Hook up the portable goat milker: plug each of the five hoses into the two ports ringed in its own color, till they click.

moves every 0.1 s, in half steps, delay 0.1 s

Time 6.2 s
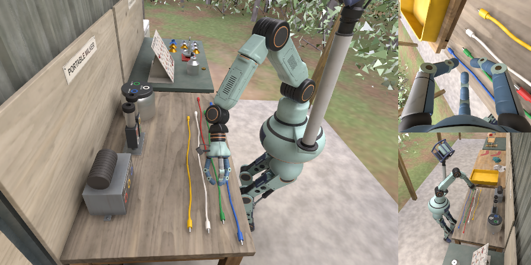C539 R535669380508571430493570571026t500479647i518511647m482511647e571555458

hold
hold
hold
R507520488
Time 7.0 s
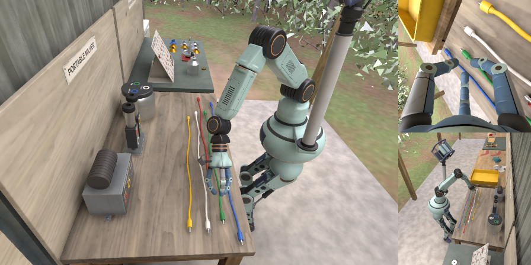C539 R537678375507571430493571571026t500479647i518511647m482511647e568561453

R518546474
R510532483
R504512493
hold
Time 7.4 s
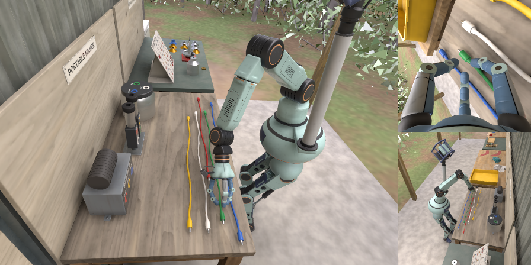C539 R540686370507571430494571571026t500479647i518511647m482511647e566567447

R500500500
hold
hold
R501510481
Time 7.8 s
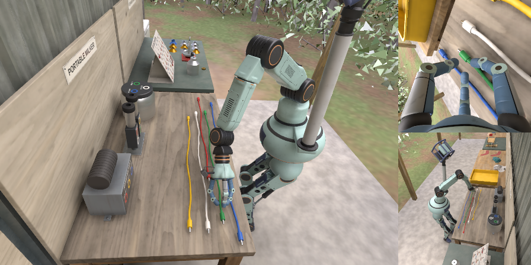C539 R540686370507571430494571571026t500479647i518511647m482511647e566567447

R501522465
R501528465
R501526475
R501522487
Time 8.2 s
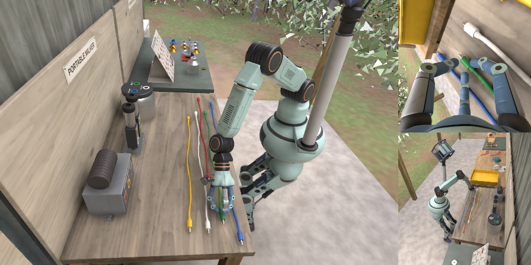C539 R540691364507571430494570571026t500479647i518511647m482511647e565572442

R500518494
hold
hold
Ri501502501m499502501
hold
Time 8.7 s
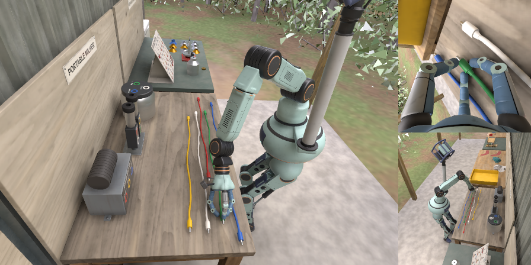C539 R540694363507571430494571571025t500479647i518509646m482509646e564575440

R500504500t500506500i496500501m503499501
R500510500i496499501m504499501
R499516498t500506499i496499500m504499500
Rt500502499i499502500m501502500
R501510498t500506497i495501498m506501498
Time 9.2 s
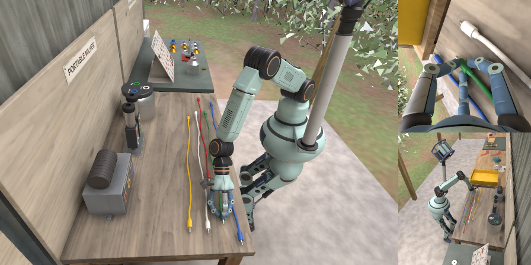C539 R540694363506570429493571570017t500482647i515505646m484505646e564575440

R501500498t500510496i490498496m511499496
R499486498t500513495i486496494m514497494
R500470500t500511495m514495493
R500460500t500506497i485494493m514493493
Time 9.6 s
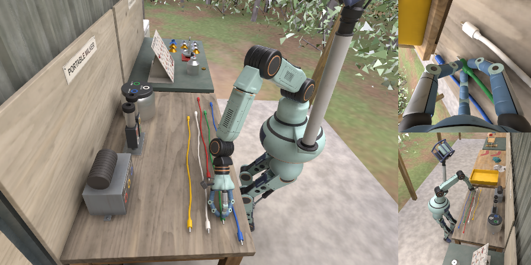C539 R540692363507571430494571571013t500489645i515506646m486507646e565574441

R500474500t500504498i485493492m514493492
Rm515493492
R500500500i485494492m515494492
Ri485495492m515495492
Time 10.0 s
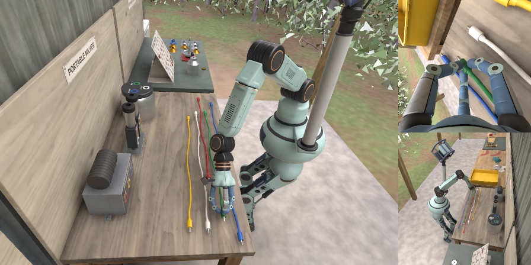C539 R540688363506571430494571571012t500489645i514506646m486506646e566570442

R501496502t500506497i483494491m517494491
R496478507502502501500t500508496i480492489m520492489
R488460518505506503500i480492488m520492488
R473458545509516502500
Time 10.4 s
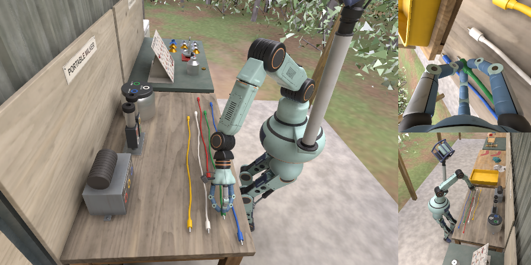C539 R540685364505572430494570571012t500489645i514506646m486506646e567569443

R458464572515524502500i479493488m520493488
R447472585519530503500
R444480588524534504500m521493488
R444488590524538504500
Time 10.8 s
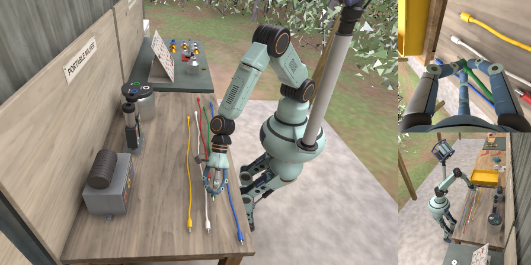C539 R530678380491579439507561579012t500489645i514506646m486506646e570559452

R444490590521538507500
R444492590519538509500
R443494593519540509500
R445496592517540510500
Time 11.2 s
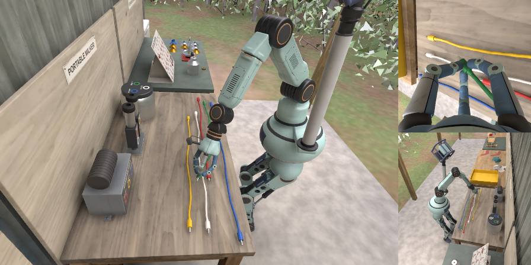C539 R516676399472586456527551582011t500489645i514506646m486506646e573553459

R445498592515540510500t500507497m522494488
R449500585511536511500i478494487
R451502578510534514500
R451502578509534516500
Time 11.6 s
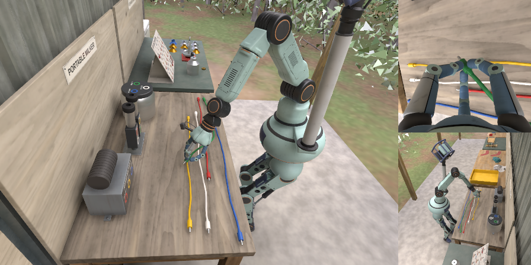C539 R504675419456586475546546576011t500489645i514506646m486506646e573551464

R447504585509536518500t500506497i479494488m521495488
R444506590507538519500
R445508592505538519500
R443508593504536522500t500505497m522495488
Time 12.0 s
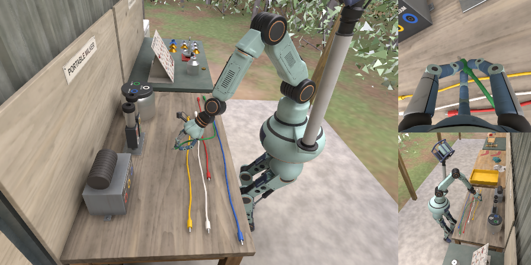C539 R491676438441580493559550564011t500490645i514507646m486506646e570552467

R442510589503534524500
R439512587501534525500
R435512587499532525500t500505498
R432514577497526526500i478494488
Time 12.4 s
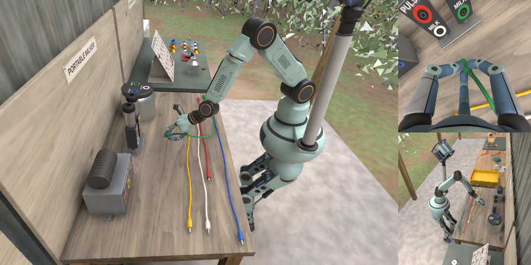C539 R477677458428569510564560548012t500489644i514507646m486506646e563558470

R431516565498522521500t500504498i478494487
R436518545498516515500
R445516519
R462512504501502504500
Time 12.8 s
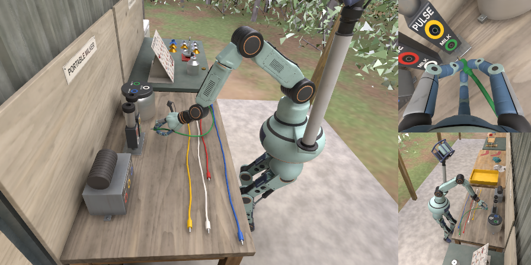C539 R463680470421559519561570537012t500489644i513507646m486506646e554568473

R481506499m523496487
hold
Rt500503499
R500500500i478495487
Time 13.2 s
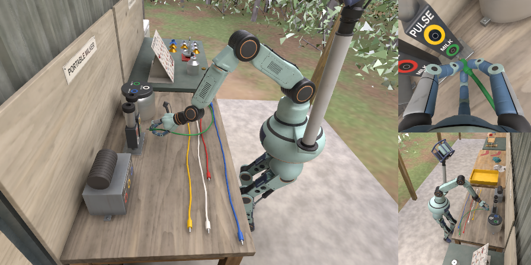C539 R459681470421558519561570537012t500489644i514507646m486507646e552571473

hold
hold
R494502500499500502500
R485502498499502504500
R481502497499502504500t500502499
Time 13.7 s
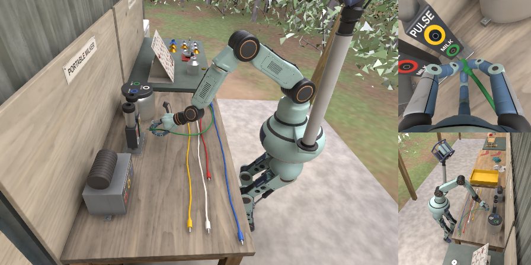C539 R458681470420558519560571537012t500489645i514507646m486507646e551572473

R478502496499502504500i477495487m523496487
R481502497
R485502498501500502500
R487502497
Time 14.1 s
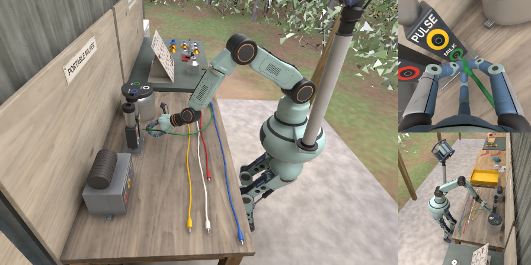C539 R454682469419555520559573536012t500489645i514507646m486507646e550575472

R489506499m524496487
R491504498
R492500500
hold
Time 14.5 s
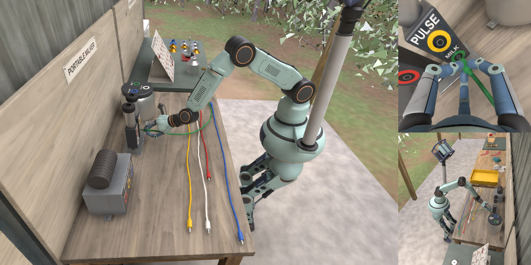C539 R451683469419555520558573536012t500489645i514507646m486507646e549577472

R498498501
hold
hold
R494500500
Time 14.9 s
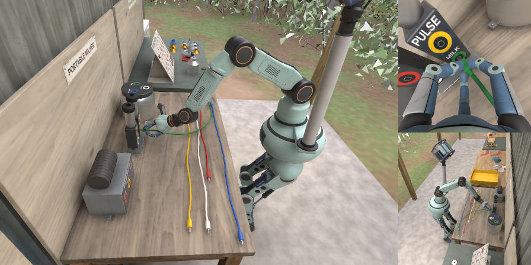C539 R451682469419555520558573536012t500489645i514507646m486507646e549577472

R489498499
R487498499
R487498499
hold
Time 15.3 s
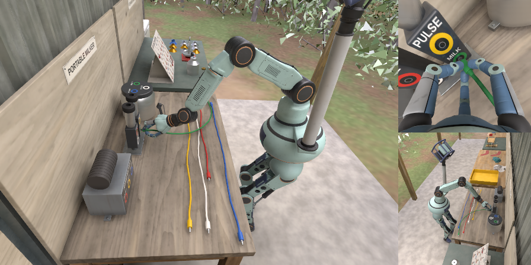C539 R450682468419555520558573536012t500490644i514508646m486508646e548578472

hold
R496500499
hold
R496500501501500502500i483494491m517494491
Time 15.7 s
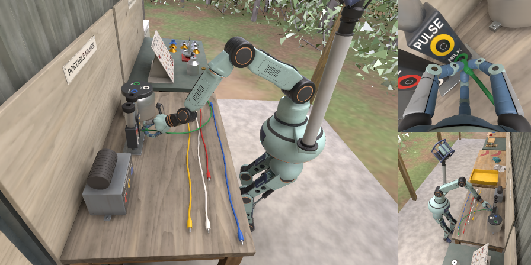C539 R449682468419555520558573536012t500490644i514508646m486508646e548578472

R499502502499494513500t500501500i493498497m506498497
R503502503500488523500t500499500i501501500m499501500
R502502501499486527500t500496500i503502500m498502500
R504504501497486528500t500494500i504503500m497502500
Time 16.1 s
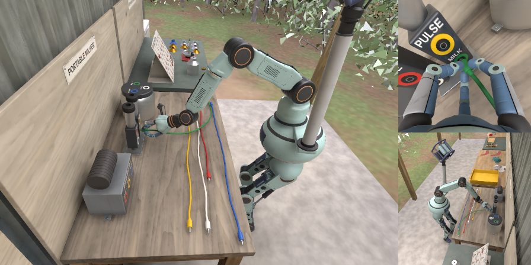C539 R449682469414548517551577538014t500490644i515508646m485508646e548579473

R505506503497486528500t500491501i506503500m495503500
R505508503497486528500t500492501i504502500
R505510503499486527500t500494501i502501500m498501500
R507512504499486527500t500496501
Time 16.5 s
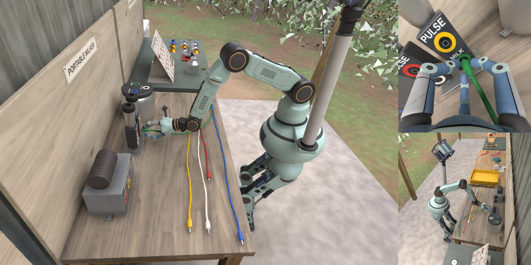C539 R450682469405530507530586541027t500481645i520511646m480511646e544585475

R507512502498488521500t500498501
R503508503497492513500
R501504502500496506500
hold
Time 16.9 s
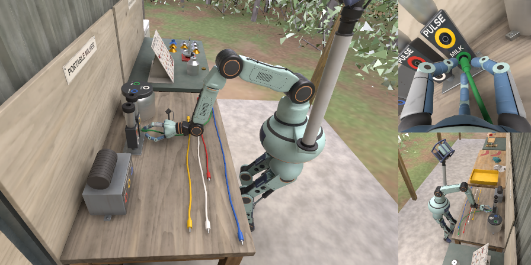C539 R451684469401515498513590541030t500477646i520511646m480511646e541593478

hold
hold
R499502502
Rt500504500i497498500m504498500
R499502502
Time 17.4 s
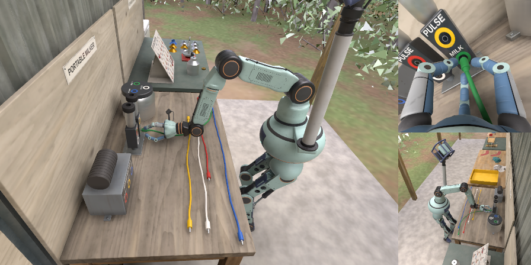C539 R451684469401514498512590541030t500477646i520511646m480511646e541594478

Rt500504500i497498500
Rt500504500i497498500m504498500
Rt500504500i497499500m504498500
Rt500504500i496499500m504498500
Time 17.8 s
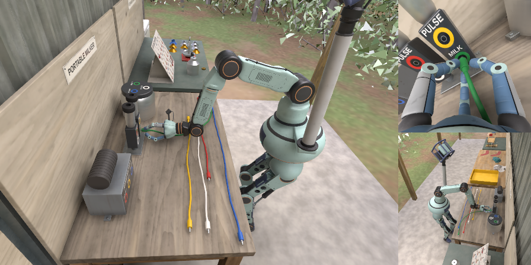C539 R450685470401514498512590541021t500482646i517509646m484509646e541594479

Rt500500501i496498500m504498500
Rt500499500m504498500
Rt500506497i494496497m507496496
Rt500520489i479488486m522487485
Rt500530481i467481472m533480470
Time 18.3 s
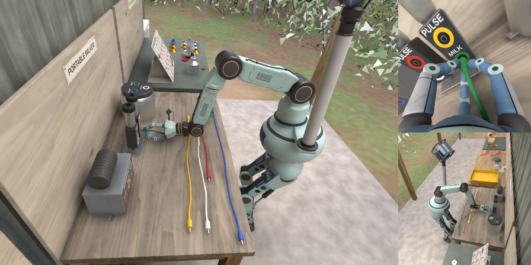C539 R450685470401514498512590541015t500484647i514508647m487507647e541594479

Rt500532478i464479466m536479465
hold
Rt500530479
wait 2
R498498501501502496500
R493496498502502491500
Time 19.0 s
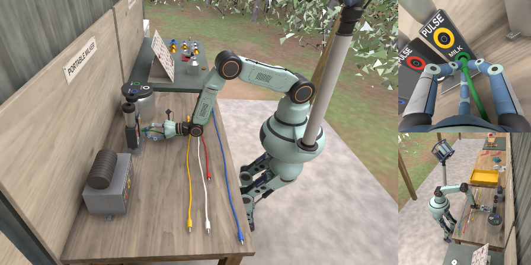C539 R450685470401514498512590541011t500487645i512508645m489507646e540594479

R487496497500500492500
R481498499
R475500499
R470500498
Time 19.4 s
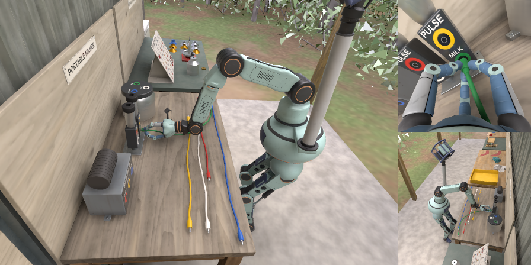C539 R449684470402519498516589541011t500488645i512508645m489508645e541592479

R468500498
R470500498
hold
hold
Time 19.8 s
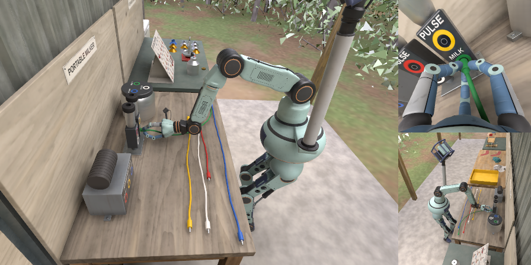C539 R448684469402519498517589542011t500488644i512509645m489508645e541593478

R481502499
R490502501
R490502501
hold
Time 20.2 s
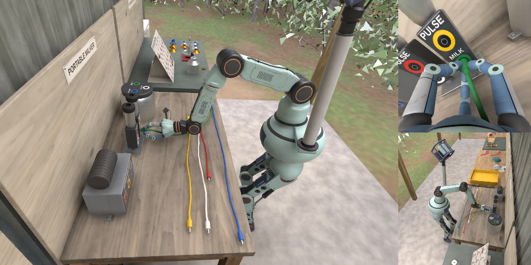C539 R448684469402519498517589542011t500488644i512508645m489508645e541592479

hold
R496500499t500516491i480488487m520487486
R500500500t500501500i499500500m501500500
R500500500t500498500i501501500m499501500
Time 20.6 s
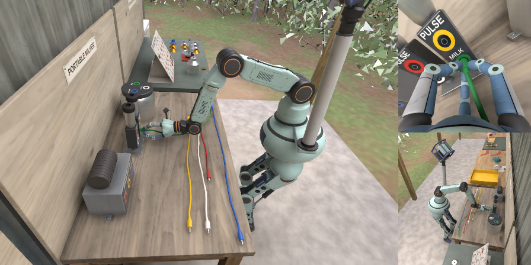C539 R448684469402519498517589542011t500488644i512508645m489508645e541592479

R500500500t500496500i503502500m497502500
Rt500492500i507503500m493504500
R503498497t500489501i509504501m491504501
R516482491t500492501i506502501
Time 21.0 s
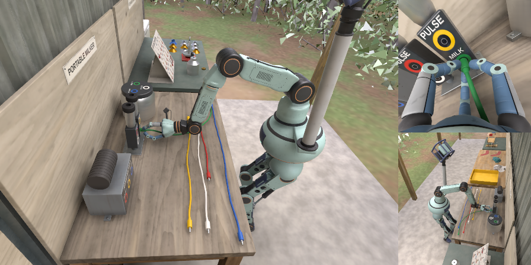C539 R448684469402519498516589541020t500483645i516510645m485510646e541592479

R533464483502500499500
R547450468505498495500
R557440453509496489500t500500501
R563438437517492479500
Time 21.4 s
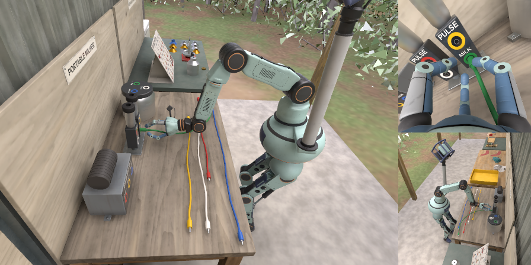C539 R455677466402520498518589543034t500475646i522513646m478513647e545583476

R563442422523490471500
R563448414524486468500
R561454406522482469500t500504500i497498501m503498500
R561464406518478468500t500504499i497498499m504497499
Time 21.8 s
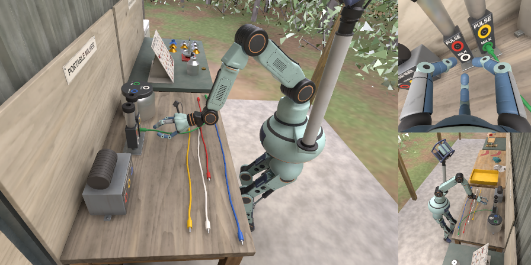C539 R469665450408538495529576558035t500475647i522513646m478513647e559562469

R561470404516474467500t500503500i497498500m503498500
R561478404512470470500t500504498i496497498m505497498
R560484402508468471500t500499500i501500500m499500500
R558490403506466469500t500499500i500500501m500500501
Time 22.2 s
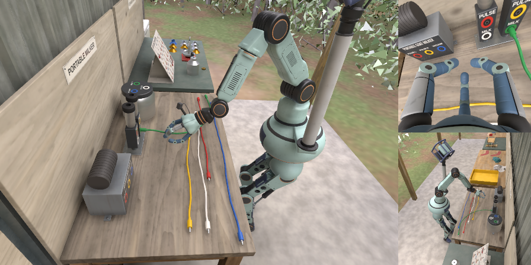C539 R484659429421559485532561572026t500479646i518510646m482511646e573550466

R560496402502464468500t500499501i501501501m499501501
R559502405498462471500
R554506410497462474500
R539508431496470478500
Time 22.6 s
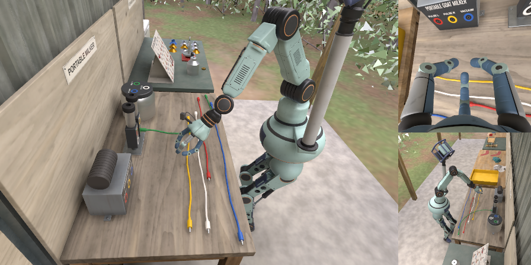C539 R498659408441575469524553582027t500479646i519511647m481511647e579546463

R525508456496480485500
R520508467495484489500
R518506468495486491500
R518508466493486491500
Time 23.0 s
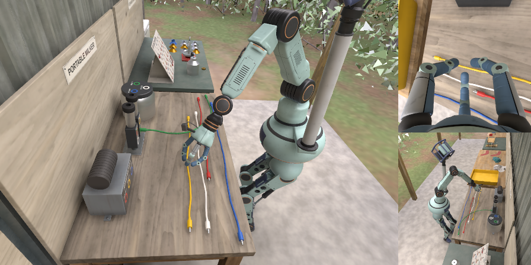C539 R506661396457580458516552584027t500479647i519511647m481511647e578548461

R520510461493482490500
R535522440489472484500
R550540420483462478500
R553550408477458477500
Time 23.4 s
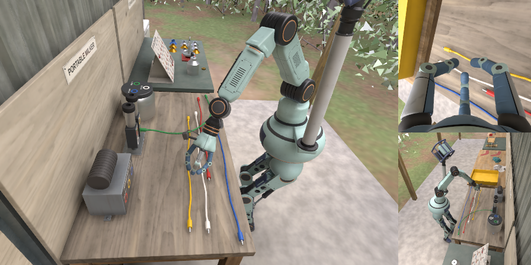C539 R512664386472581449508555583027t500479647i519511647m482511647e575551458

R548558412473462478500
R537564425479470483500
R525566439485478490500
R515560456490488494500
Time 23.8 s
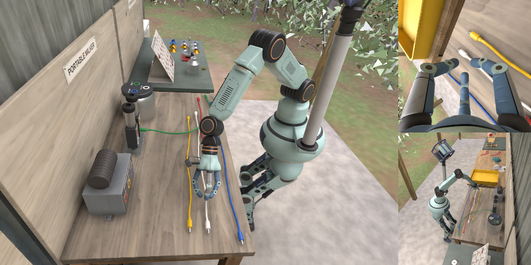C539 R523674369498575434497566575027t500479647i519511646m482511647e566565449

R507548473
R503528487
R501510496
hold
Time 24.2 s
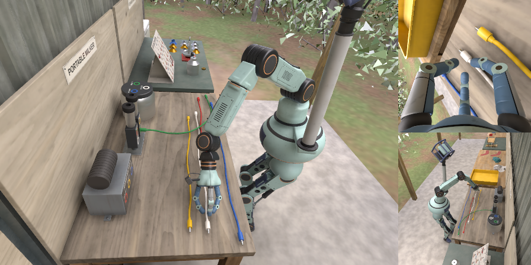C539 R526686360506571430493570571027t500479647i519511646m482511647e562575443

hold
R499504498
R500514484
R500524469
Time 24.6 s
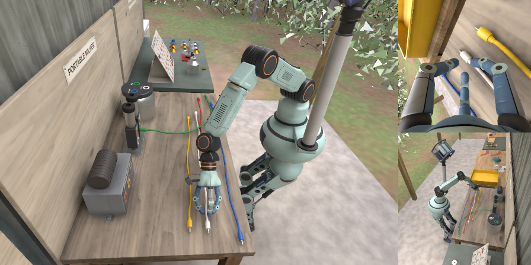C539 R526686360506571430493570571027t500479647i519511646m482511647e562575443

R500530469
R499528475
R500522485500500500500
R500516494
